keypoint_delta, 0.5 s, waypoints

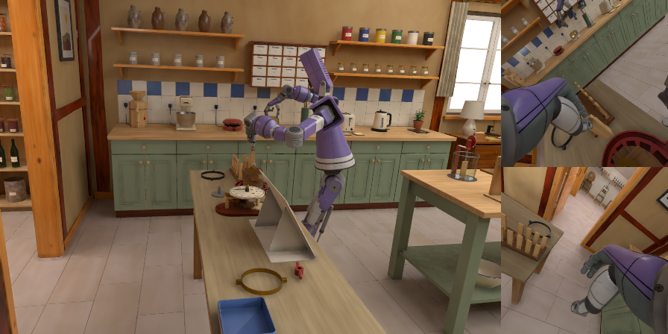R 180 406 2837, 0 100 0, -99 0 -10, 56, tips 15 11 125, 24 82 125, 6 82 125, -10 40 66. L 38 522 2260, 0 100 8, -1 8 -100, 0, tips 15 -37 125, 16 -56 126, 6 -45 62, -10 -43 56. Base. Camera 779, 1 27 96, 100 -5 0

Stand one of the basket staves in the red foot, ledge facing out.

R500500500505500500496500499t500500499i500500500m500500500r500500500 L528492488498500495512500502t502487496i502513496m500500500r500501500 B500500500
